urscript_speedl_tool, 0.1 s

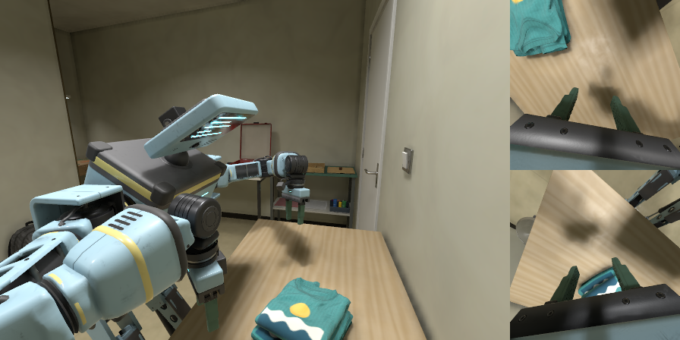R -104 368 410, 3 100 6, -48 -4 88, 60. L 143 371 857, -4 99 -12, -49 9 87, 60. Base. Camera 1346, 0 20 98, 100 2 0

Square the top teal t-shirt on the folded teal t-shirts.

speedl(in_tool([0.061, -0.031, -0.004, -0.02, -0.02, -0.14]), a=5) # right
rq_move(115) # right
speedl(in_tool([0.011, 0.044, -0.004, -0.02, -0.02, -0.16]), a=5) # left
rq_move(117) # left
set_base([0.000, 0.000, 0.00])
